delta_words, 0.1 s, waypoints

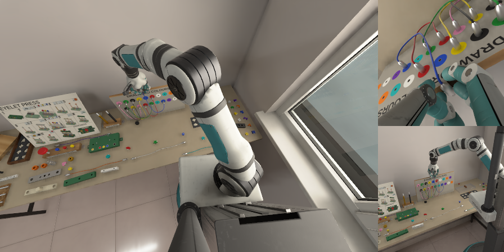R -280 564 550, -5 98 19, -26 -19 95, 38, tips 0 28 100, 15 -5 146, 15 22 146, -16 21 146, -16 -5 147. Base. Camera 837, 0 88 48, 100 0 0

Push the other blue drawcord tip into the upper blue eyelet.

R down 1 near 1 tipaway 2 tipleft 1 open 1t500500500i501500500m500500500r500500500l500500500 B500500500
